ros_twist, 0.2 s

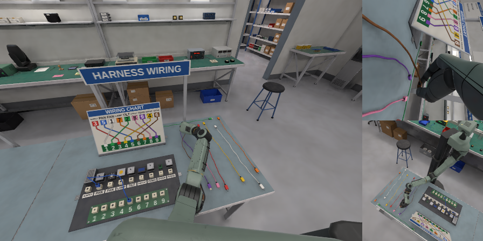R 51 -786 874, -7 -82 -57, 98 -15 10, 2, tips 19 41 148, 21 71 150, 8 54 77, -13 51 68. Base. Head -85 42. Camera 37 -84 1580, 7 -74 -67, -100 -9 0

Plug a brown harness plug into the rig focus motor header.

twist: {linear: {x: 0.020, y: 0.101, z: 0.112}, angular: {x: 0.27, y: -0.23, z: -0.34}}
gripper: {position: 0.000}
thumb: {thumb_x: 0.004, thumb_y: 0.016, thumb_z: -0.006}
index: {index_x: 0.005, index_y: -0.018, index_z: -0.006}
middle: {middle_x: 0.000, middle_y: 0.000, middle_z: 0.000}
ring: {ring_x: 0.000, ring_y: 0.000, ring_z: 0.000}
cmd_vel: {linear: {x: 0.000, y: 0.000}, angular: {z: 0.00}}
head: {pan: 0.00, tilt: 0.00}
